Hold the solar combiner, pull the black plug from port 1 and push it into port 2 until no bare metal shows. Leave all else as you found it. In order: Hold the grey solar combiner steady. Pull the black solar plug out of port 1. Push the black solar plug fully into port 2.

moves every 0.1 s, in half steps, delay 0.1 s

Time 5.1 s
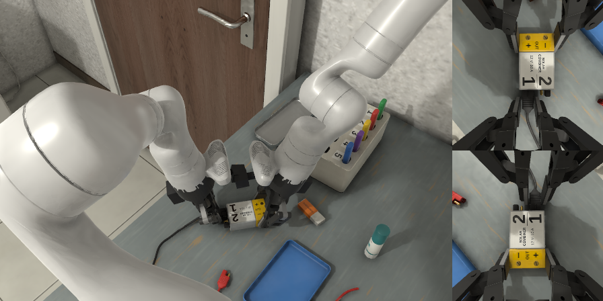C551 R515695368469595496486500599049e581557395 L491694367525597504515500401017e466566304

R500500500500500500490
R500500500500500500490
hold
R500502500
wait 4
R507500501501500497500 L493496499
R512498503 L484492499501498502500
R517498507500502496500 L475488499
R524500509502502495500 L466488498500496504500
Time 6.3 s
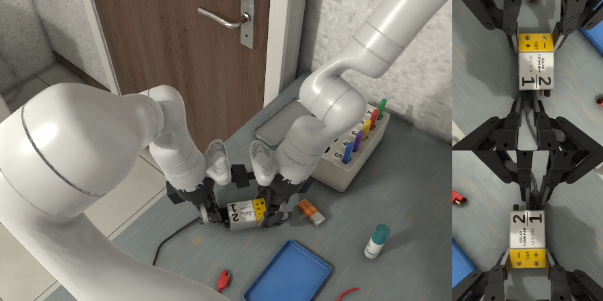C551 R515694368469595496485500599049e582556395 L491693367526597504515500401016e466566304

R528506509502502495500 L461492497
R536510510 L455496495
R537510509 L451498495
R537510509 L451498495
L483496497
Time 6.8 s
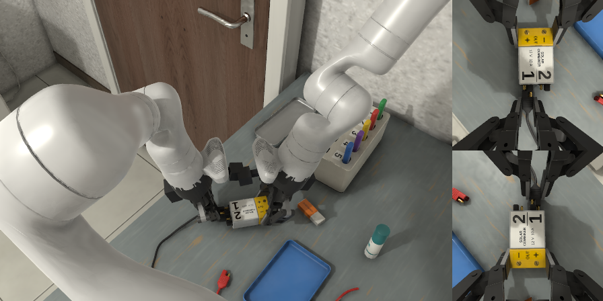C551 R519694369471596497486499599049e583555396 L486693366524597504516500401016e466565303

R494498496 L509504496
R486502498499500503500 L506504484500502500500
R477502493 L509506473
R477502493499498503500 L516510473501502497500
R482500495 L515506480
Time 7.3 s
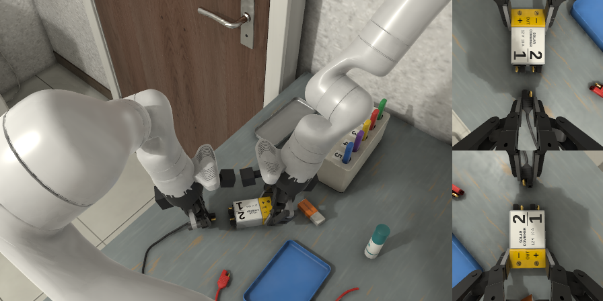C551 R518695368470595496486500599049e583556396 L486693363524597504516500401016e464564300

R488500499 L510504489499500498500
R495500498501500502500 L505500497
L502500499
hold
hold
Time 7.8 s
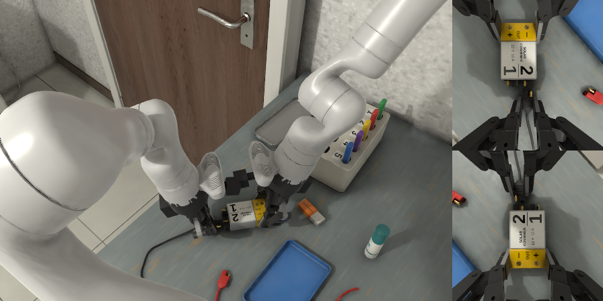C551 R515695368470595496485500599049e581557396 L488694360525597504515500401016e464563299

L505498502499502503500
L510496502500502504500
L509496500
L504500500
L504500500
